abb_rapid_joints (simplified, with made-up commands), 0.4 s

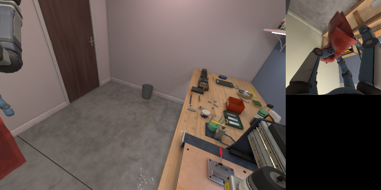R joints 23 43 99 0 -112 -42, 527 -222 1264, 45 -19 -87, 86 37 36, 6, tips 0 -8 146, 89 0 145, 1 14 148, -89 0 145. Torso joints 675. Base. Camera 943 -82 1503, -53 64 -56, 73 68 10
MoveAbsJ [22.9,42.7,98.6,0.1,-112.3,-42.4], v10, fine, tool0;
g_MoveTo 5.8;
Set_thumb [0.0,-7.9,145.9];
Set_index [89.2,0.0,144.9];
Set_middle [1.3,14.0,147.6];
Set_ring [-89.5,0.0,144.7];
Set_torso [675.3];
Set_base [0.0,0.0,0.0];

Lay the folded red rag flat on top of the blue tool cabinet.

MoveAbsJ [22.9,42.7,98.7,0.0,-112.3,-42.3], v400, fine, tool0;
g_MoveTo 0.0;
Set_thumb [0.0,3.8,139.1];
Set_index [89.3,0.0,144.9];
Set_middle [0.0,-8.0,134.6];
Set_ring [-89.9,0.0,144.6];
Set_base [-29.1,-130.6,-2.5];
